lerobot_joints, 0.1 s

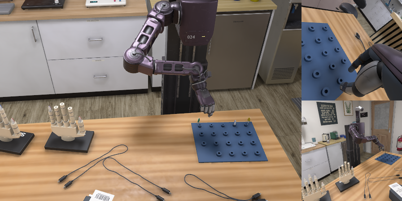R joints 70 35 -95 121 30 -70 73, 452 -8 1001, 4 2 -100, 92 39 4, 13, tips 13 21 105, 13 58 105, 6 36 62, -8 34 55, -18 33 50. Torso joints 793. Base. Camera 1410 -342 1877, -77 7 -63, 9 100 0
{"j1.pos": 70.1, "j2.pos": 35.2, "j3.pos": -94.6, "j4.pos": 120.7, "j5.pos": 30.4, "j6.pos": -69.7, "j7.pos": 72.6, "grip.pos": 17, "thumb_x.pos": 12.7, "thumb_y.pos": 21.1, "thumb_z.pos": 104.8, "index_x.pos": 12.8, "index_y.pos": 57.6, "index_z.pos": 105.5, "middle_x.pos": 5.5, "middle_y.pos": 36.4, "middle_z.pos": 62.2, "ring_x.pos": -8.0, "ring_y.pos": 33.7, "ring_z.pos": 55.0, "little_x.pos": -17.8, "little_y.pos": 32.6, "little_z.pos": 49.6, "t1.pos": 793.0, "forward.pos": 0.0, "left.pos": 0.0, "turn_left.pos": 0.0}

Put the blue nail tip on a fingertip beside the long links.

{"j1.pos": 68.1, "j2.pos": 28.9, "j3.pos": -95.1, "j4.pos": 117.7, "j5.pos": 28.7, "j6.pos": -71.6, "j7.pos": 73.5, "grip.pos": 17, "thumb_x.pos": 12.7, "thumb_y.pos": 20.4, "thumb_z.pos": 104.7, "index_x.pos": 12.7, "index_y.pos": 57.2, "index_z.pos": 105.4, "middle_x.pos": 5.5, "middle_y.pos": 36.6, "middle_z.pos": 61.8, "ring_x.pos": -8.0, "ring_y.pos": 33.7, "ring_z.pos": 55.1, "little_x.pos": -17.3, "little_y.pos": 32.6, "little_z.pos": 49.1, "t1.pos": 792.9, "forward.pos": 0.0, "left.pos": 0.0, "turn_left.pos": 0.0}
